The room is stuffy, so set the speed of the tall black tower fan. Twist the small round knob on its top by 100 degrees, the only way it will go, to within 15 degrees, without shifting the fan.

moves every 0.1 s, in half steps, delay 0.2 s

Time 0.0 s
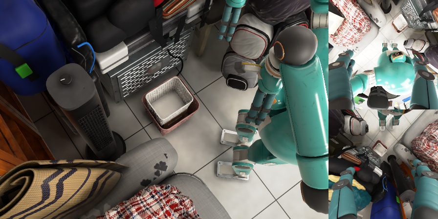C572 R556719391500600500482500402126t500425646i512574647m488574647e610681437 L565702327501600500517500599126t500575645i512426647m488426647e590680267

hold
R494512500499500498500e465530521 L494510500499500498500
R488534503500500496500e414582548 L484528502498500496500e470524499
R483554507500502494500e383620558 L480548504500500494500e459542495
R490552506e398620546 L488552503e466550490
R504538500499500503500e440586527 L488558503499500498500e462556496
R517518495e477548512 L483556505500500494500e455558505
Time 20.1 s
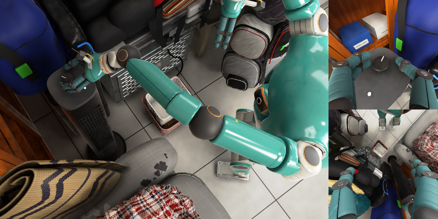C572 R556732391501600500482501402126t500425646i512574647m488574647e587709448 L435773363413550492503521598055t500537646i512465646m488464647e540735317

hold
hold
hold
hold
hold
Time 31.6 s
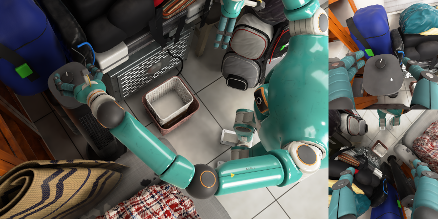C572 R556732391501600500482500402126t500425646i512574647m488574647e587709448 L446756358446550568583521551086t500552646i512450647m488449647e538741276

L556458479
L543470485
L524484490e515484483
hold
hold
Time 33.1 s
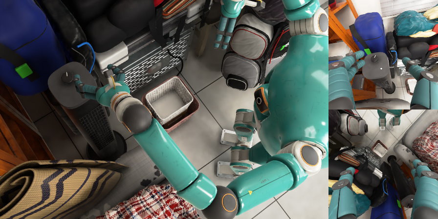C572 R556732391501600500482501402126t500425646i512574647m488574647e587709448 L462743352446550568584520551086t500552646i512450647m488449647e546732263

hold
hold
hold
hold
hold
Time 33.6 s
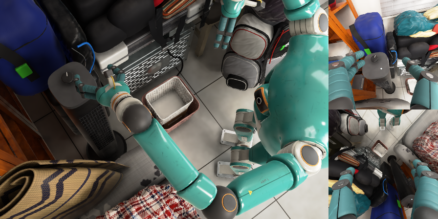C572 R556732391501600500482501402126t500425646i512574647m488574647e587709448 L462743352446550568584520551086t500552646i512450647m488449647e546732263

hold
hold
hold
hold
hold
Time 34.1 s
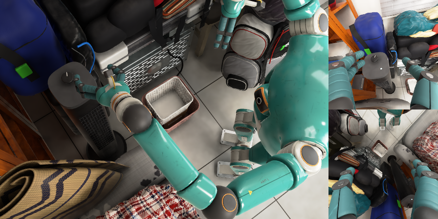C572 R556732391501600500482501402126t500425646i512574647m488574647e587709448 L462743352446550568584520551086t500552646i512450647m488449647e546732263

hold
hold
hold
hold
hold
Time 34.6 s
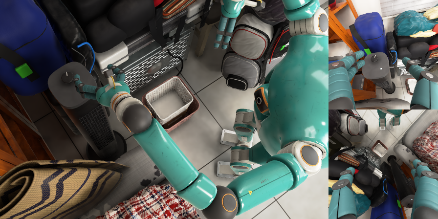C572 R556732391501600500482501402126t500425646i512574647m488574647e587709448 L462743352446550568584520551086t500552646i512450647m488449647e546732263

hold
hold
hold
hold
hold
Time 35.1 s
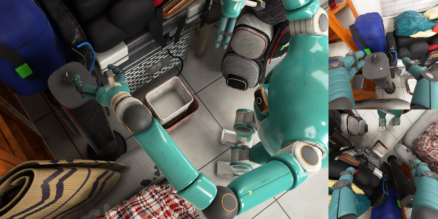C572 R556732391501600500482501402126t500425646i512574647m488574647e587709448 L462743352446550568584520551086t500552646i512450647m488449647e546732263

hold
hold
hold
hold
hold
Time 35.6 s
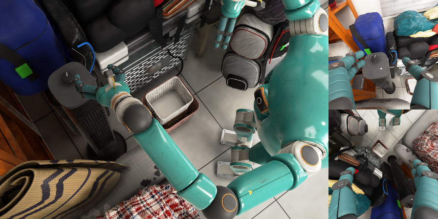C572 R556732391501600500482501402126t500425646i512574647m488574647e587709448 L462743352446550568584520551086t500552646i512450647m488449647e546732263

hold
hold
hold
hold
hold
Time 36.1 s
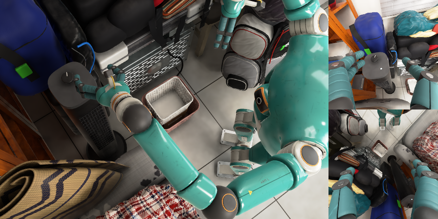C572 R556732391501600500482501402126t500425646i512574647m488574647e587709448 L462743352446550568584520551086t500552646i512450647m488449647e546732263

hold
hold
hold
hold
hold
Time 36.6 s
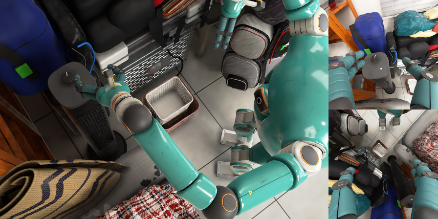C572 R556732391501600500482501402126t500425646i512574647m488574647e587709448 L462743352446550568584520551086t500552646i512450647m488449647e546732263

hold
hold
hold
hold
hold
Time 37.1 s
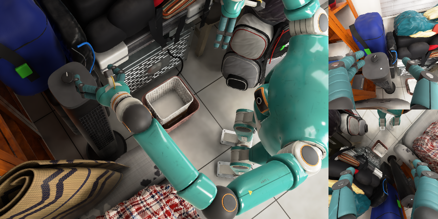C572 R556732391501600500482501402126t500425646i512574647m488574647e587709448 L462743352446550568584520551086t500552646i512450647m488449647e546732263

hold
hold
hold
hold
hold
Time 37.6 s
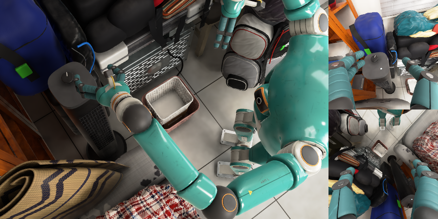C572 R556732391501600500482501402126t500425646i512574647m488574647e587709448 L462743352446550568584520551086t500552646i512450647m488449647e546732263

hold
hold
hold
hold
hold
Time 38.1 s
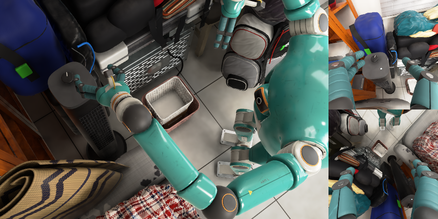C572 R556732391501600500482501402126t500425646i512574647m488574647e587709448 L462743352446550568584520551086t500552646i512450647m488449647e546732263

hold
hold
hold
hold
hold
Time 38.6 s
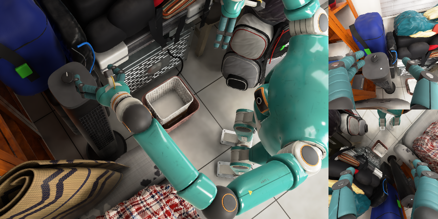C572 R556732391501600500482501402126t500425646i512574647m488574647e587709448 L462743352446550568584520551086t500552646i512450647m488449647e546732263

done
